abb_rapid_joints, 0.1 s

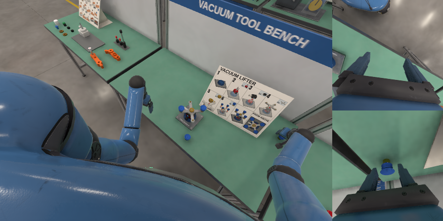R joints 28 34 45 2 -50 -5, 658 -515 38, 45 -20 -87, 41 91 0, 56. L joints 18 9 104 0 -113 -18, 460 336 121, 0 0 -100, 0 100 0, 94. Torso joints 741. Base. Camera 93 27 851, 47 20 -86, 39 -92 0
T_ROB_R: MoveAbsJ [28.0,34.3,45.4,2.4,-49.9,-5.1], vmax, fine, tool0;
T_ROB_R: g_MoveTo 56.3;
T_ROB_L: MoveAbsJ [17.6,8.9,104.4,0.0,-113.3,-17.6], vmax, fine, tool0;
T_ROB_L: g_MoveTo 94.0;
Set_torso [741.0];
Set_base [0.0,0.0,0.0];

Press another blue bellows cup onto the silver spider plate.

T_ROB_R: MoveAbsJ [28.0,34.5,44.7,2.4,-49.5,-5.1], vmax, fine, tool0;
T_ROB_R: g_MoveTo 16.3;
Set_base [0.1,-0.1,0.0];
